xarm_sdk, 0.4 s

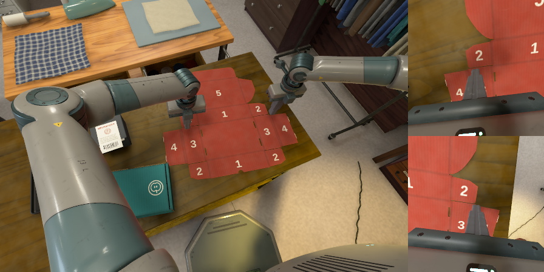R 603 -214 37, 0 0 -100, 0 -100 0, 0. L 604 158 36, 0 0 -100, 0 -100 0, 0. Base. Camera 214 212 781, 40 -14 -91, -21 -98 5
right.set_servo_cartesian([602.6, -213.7, 37.0, -179.9, 0.0, -0.2])
right.set_gripper_position(0)
left.set_servo_cartesian([604.3, 157.7, 36.2, -180.0, -0.1, 0.0])
left.set_gripper_position(0)
base.move(0.0, 0.0, 0.0)

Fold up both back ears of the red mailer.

right.set_servo_cartesian([634.7, -241.4, 40.1, -179.9, 0.1, -0.2])
right.set_gripper_position(2)
left.set_servo_cartesian([636.9, 185.0, 39.2, -180.1, 0.0, 0.0])
left.set_gripper_position(1)
base.move(-0.1, 0.1, 0.0)
